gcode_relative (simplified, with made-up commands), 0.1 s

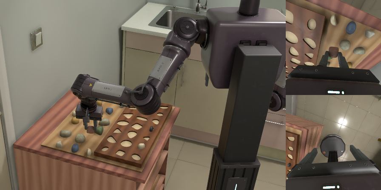R 373 -44 983, 0 0 -100, 0 -100 0, 110. L 145 587 888, 24 -4 -97, 19 98 0, 31. Base. Camera -1308 551 1915, 85 -11 -51, -10 -99 5

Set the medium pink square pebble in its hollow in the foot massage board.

T2 G91 G1 X-15.6 Y-17.5 Z0.2 A0.1 B0.0 C-2.9 S26.0
